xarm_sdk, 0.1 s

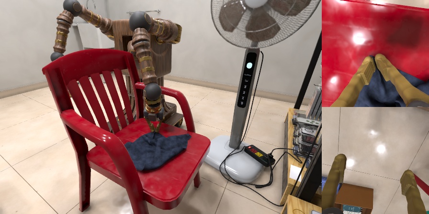R 475 -239 452, 0 0 -100, 0 100 0, 100. L 407 376 375, -17 -7 -98, -41 91 0, 2. Camera 987 797 826, -75 -50 -42, -56 83 0
right.set_servo_cartesian([474.6, -239.2, 452.4, 180.0, -0.1, 180.0])
right.set_gripper_position(850)
left.set_servo_cartesian([406.7, 376.0, 375.3, 179.9, -10.6, -155.7])
left.set_gripper_position(20)

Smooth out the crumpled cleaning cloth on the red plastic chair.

right.set_servo_cartesian([474.9, -238.7, 452.6, 180.0, -0.1, 180.0])
left.set_servo_cartesian([407.2, 376.5, 370.3, 180.0, -10.9, -155.7])
left.set_gripper_position(0)
